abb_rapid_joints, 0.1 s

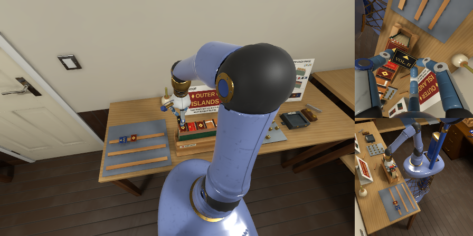R joints -3 9 6 119 -1 52 10, 422 52 1047, 0 0 -100, 100 -2 0, 39, tips 0 -55 147, 12 8 147, -12 8 147. Torso joints 581. Base. Head -10 54. Camera 12 138 1596, 58 -10 -81, -18 -98 0
MoveAbsJ [-2.6,8.9,5.7,119.0,-0.8,52.1,9.7], vmax, fine, tool0;
g_MoveTo 39.3;
Set_thumb [0.0,-55.1,146.6];
Set_index [11.5,7.7,146.6];
Set_middle [-11.9,7.5,146.7];
Set_torso [581.3];
Set_base [0.0,0.0,0.0];
Set_head [-10.1,53.9];

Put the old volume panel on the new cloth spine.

MoveAbsJ [0.1,7.9,4.1,120.4,-0.7,51.9,5.3], vmax, fine, tool0;
g_MoveTo 24.4;
Set_thumb [0.0,-51.1,146.6];
Set_index [11.0,4.9,146.0];
Set_middle [-11.1,4.8,145.9];
Set_base [0.1,0.0,0.0];
